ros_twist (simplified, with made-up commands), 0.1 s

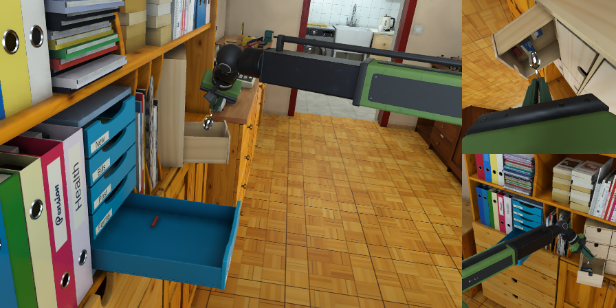R 800 -406 1086, 23 -67 -70, 96 6 26, 6. Camera 609 831 1461, 9 -91 -39, -99 -14 8

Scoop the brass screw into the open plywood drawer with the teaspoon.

twist: {linear: {x: -0.008, y: 0.008, z: 0.007}, angular: {x: 0.00, y: 0.00, z: 0.00}}
gripper: {position: 0.003}
